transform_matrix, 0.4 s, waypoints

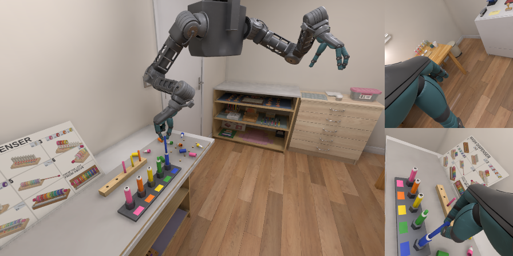R 252 -521 197, 2 -3 -100, -19 -98 2, 0, tips 16 36 124, 17 56 126, 6 44 67, -10 41 59. L 543 168 477, 0 0 -100, -100 0 0, 96, tips 15 12 123, 21 -106 124, 4 -106 125, -13 -107 122. Base. Camera 893 -798 570, -75 50 -43, 56 83 -1
right matrix: 0.982 -0.189 0.016 0.252 -0.189 -0.982 -0.027 -0.521 0.021 0.024 -1.000 0.197; gripper: 0.000; thumb: 0.016 0.036 0.124; index: 0.017 0.056 0.126; middle: 0.006 0.044 0.067; ring: -0.010 0.041 0.059
left matrix: 0.000 -1.000 0.000 0.543 -1.000 0.000 0.000 0.168 0.000 0.000 -1.000 0.477; gripper: 0.096; thumb: 0.015 0.012 0.123; index: 0.021 -0.106 0.124; middle: 0.004 -0.106 0.125; ring: -0.013 -0.107 0.122
base: 0.000 0.000 0.000

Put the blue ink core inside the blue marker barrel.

right matrix: 0.982 -0.189 0.017 0.253 -0.189 -0.982 -0.027 -0.521 0.022 0.023 -0.999 0.183; thumb: 0.017 0.042 0.122; index: 0.017 0.051 0.123
